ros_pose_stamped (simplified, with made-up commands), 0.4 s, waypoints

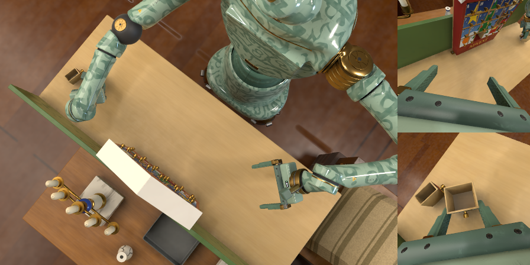R 576 -407 48, -39 -39 -84, -70 71 0, 59. L 500 261 250, 53 -47 -71, -66 -75 0, 110. Base. Camera 569 84 1335, -8 -6 -100, -62 79 0
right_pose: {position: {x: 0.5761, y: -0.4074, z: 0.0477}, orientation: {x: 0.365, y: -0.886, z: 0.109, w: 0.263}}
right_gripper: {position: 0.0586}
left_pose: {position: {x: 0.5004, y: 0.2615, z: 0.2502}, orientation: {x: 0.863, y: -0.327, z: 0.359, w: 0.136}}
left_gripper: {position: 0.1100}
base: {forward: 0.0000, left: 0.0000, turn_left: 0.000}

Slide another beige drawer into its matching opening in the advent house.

right_pose: {position: {x: 0.5766, y: -0.4079, z: 0.0884}, orientation: {x: 0.365, y: -0.886, z: 0.110, w: 0.263}}
right_gripper: {position: 0.0487}
left_pose: {position: {x: 0.5001, y: 0.2614, z: 0.2504}, orientation: {x: 0.863, y: -0.327, z: 0.359, w: 0.136}}
base: {forward: -0.0001, left: 0.0000, turn_left: 0.000}
